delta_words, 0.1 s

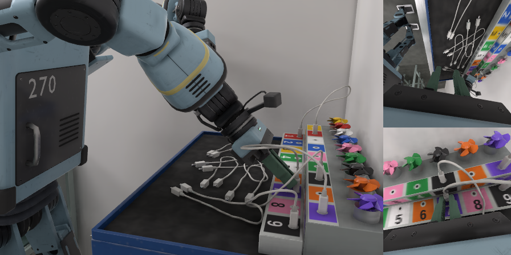R 183 254 635, 68 70 -21, -29 0 -96, 11. L 11 104 962, 6 86 -51, 88 -29 -38, 30. Base. Camera 310, 0 24 97, 100 0 0

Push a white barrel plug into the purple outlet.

R left 1 tipleft 1 open 14 L right 0 B500500500
